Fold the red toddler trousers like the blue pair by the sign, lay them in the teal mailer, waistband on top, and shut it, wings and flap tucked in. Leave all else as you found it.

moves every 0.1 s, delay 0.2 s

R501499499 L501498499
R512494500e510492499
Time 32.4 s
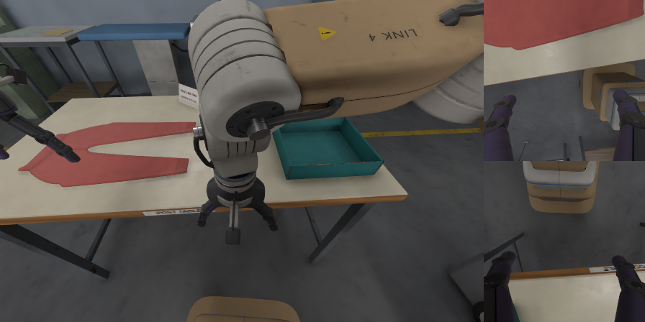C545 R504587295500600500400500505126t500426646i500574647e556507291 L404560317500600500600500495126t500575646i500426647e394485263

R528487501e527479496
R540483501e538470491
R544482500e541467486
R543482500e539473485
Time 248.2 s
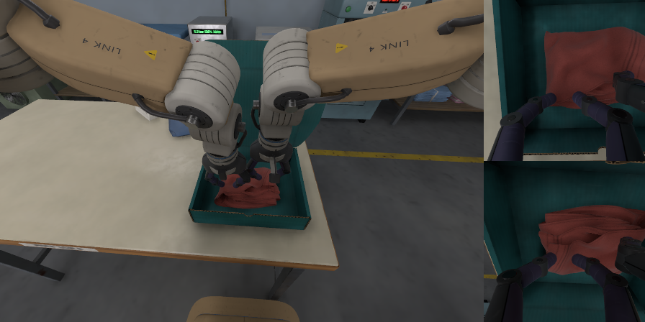C545 R522594331501598517400500505020t500482646i500518647e566506293 L497595326501597524600500495021t500519646i500481647e449504299

R501513498 L500512498
R501512498 L499511498
R501510498 L499509498
R501508497 L499508497
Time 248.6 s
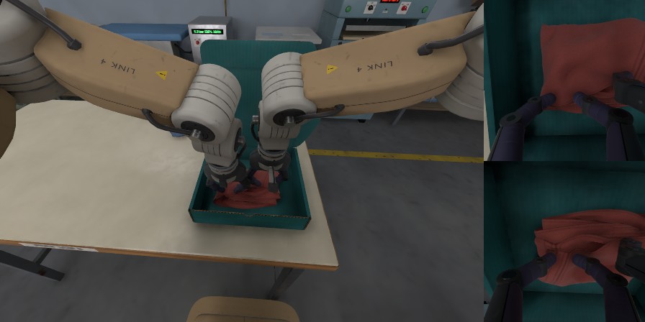C545 R523600331501598517400500505020t500481646i500518647e566509294 L498601325501597524600500494022t500520646i500481647e449508301

R502506496 L499506496
R503504496 L498504496
R503503497 L498503497
L498501498
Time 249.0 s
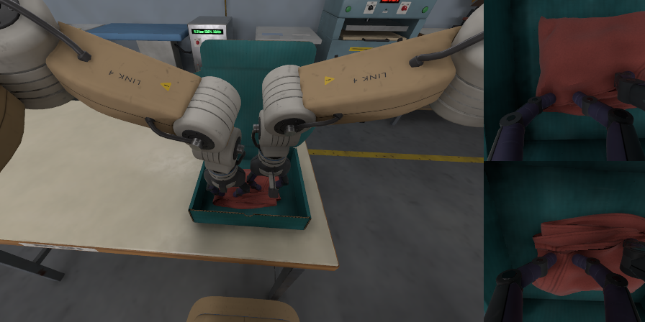C545 R523604330501598517400500505020t500482646i500518647e566511295 L497604325501597525600500494022t500519646i500481647e450510302

hold
R500500498
Rt500499501
R501497498i500499500 L500498499
R501494498t500498501 L500495499
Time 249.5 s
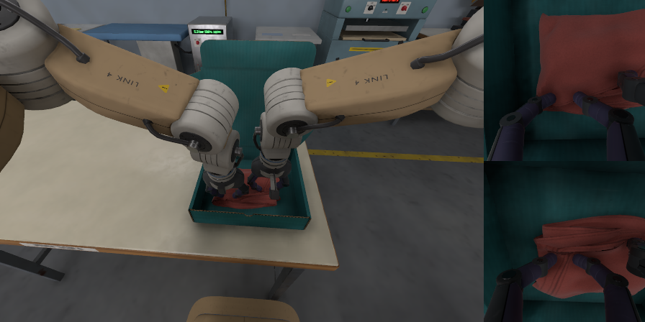C545 R524604330501598518400500505020t500482646i500519647e567512296 L497605324502597525600500495022t500520646i500481647e449511302

R501489499 L499490499
R501484499 L499486499
R502481499t500499500 L499482499
R502480499t500500499 L499481499
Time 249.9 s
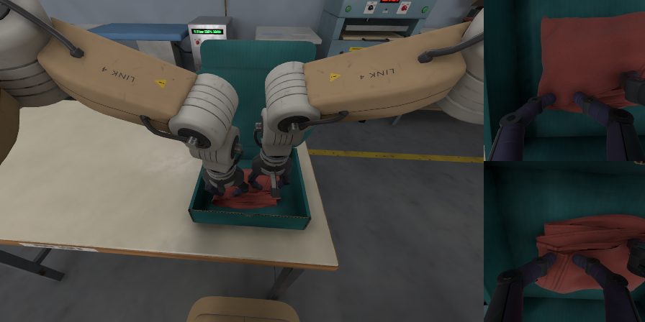C545 R524602330501598517400500505020t500481647i500518647e567510295 L496602324502597525600500494022t500520646i500481647e449509302

R502479499 L499480500e497487494
R503480499t500501500 L498480500
R505481498502500500500 L496481499501500500500
R508482497504500500500e508487494 L494482499
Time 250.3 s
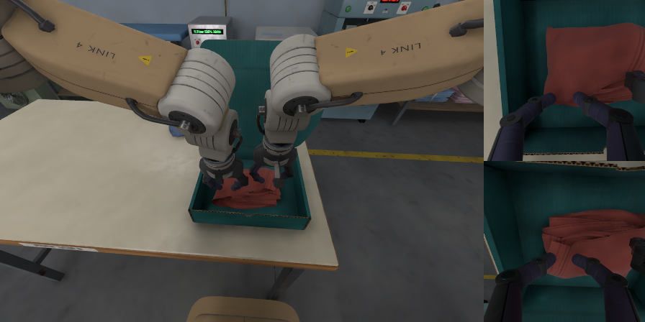C545 R525594330501598518400500505020t500481646i500518647e569506293 L496595325501597525600500494022t500520646i500481647e447504300

R513483495505500500500e513486493 L489483500502500500500
R518483494504500499500 L485482501503500500500
R522483493504500499500 L481482501
R525483493505500500500 L478480502502500500500
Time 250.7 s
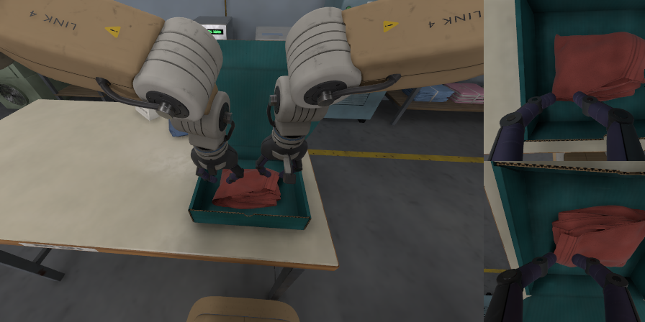C545 R528587329501597522400500505020t500481646i500518647e573500291 L493588325502596526600500494022t500520646i500481647e444500297

R527483492505500500500 L476481502502500500500
R528483491504500499500 L476481502502500500500
R518489494 L484488501
hold
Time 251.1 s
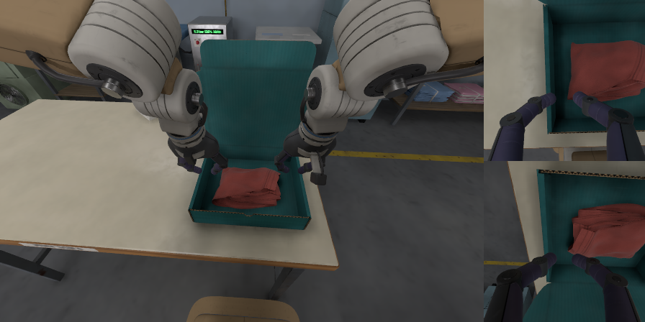C545 R540580326501595530400499505020t500481646i500518647e584495287 L483580326502595530600499494022t500520646i500481647e434495295

hold
hold
R503497500501499501500t500495500i500506500 L497496501499497499500t500506500i500494500
R506494501502497501500t500488500i500513500 L494494503498495497500t500511500i500488500
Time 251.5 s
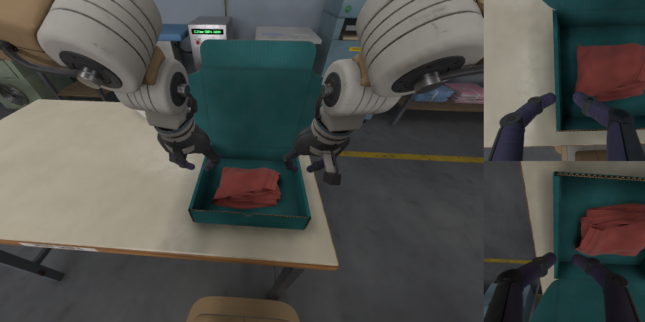C545 R543578325502595531400500505020t500481646i500518647e589493285 L480578327502595530600500494022t500520646i500481647e430494293

R508493502503496501500t500488500 L493493504497493495500i500489500
R509493502503496501500 L493493505496493494500i500493500
R510493502503496502500 L492493506496493494500
R511493503504495502500 L491492507496492494500t500501500
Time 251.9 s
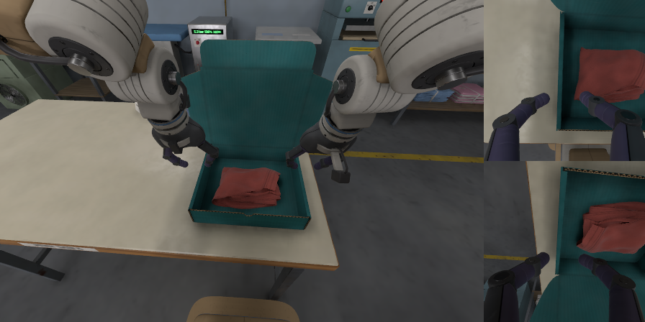C545 R545576327499594534400499501041t500470646i500528647e592493284 L478576328505596528600494502042t500530646i500471647e426494293

R510492503504495502500 L490492506496491493500
R510491503504494502500e517499492 L490492507495490493500
R511491504504494502500 L490492507495490493500
R512492505504494502500 L490491508495490492500
